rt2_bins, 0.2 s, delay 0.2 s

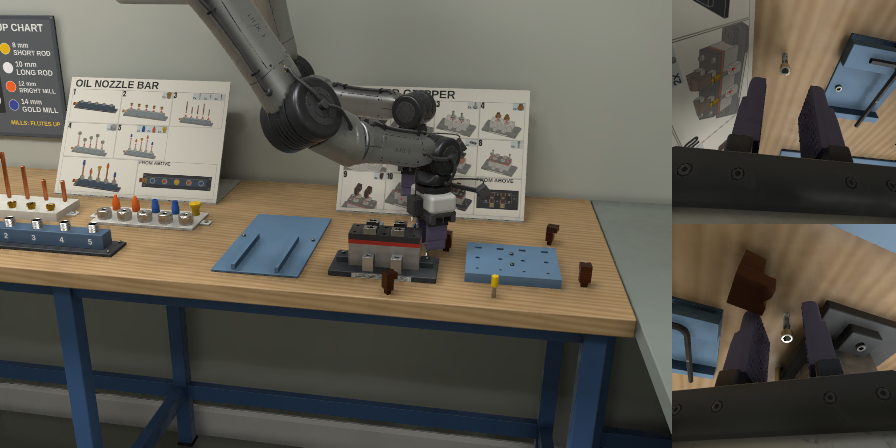R 440 26 36, 0 0 -100, 49 -87 0, 30. L 384 213 79, 0 0 -100, -1 -100 0, 30. Base. Camera 500 -1310 573, -17 92 -36, 98 18 0

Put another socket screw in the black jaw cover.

0 128 128 128 128 128 128 255 128 128 128 128 128 128 174 128 128 128
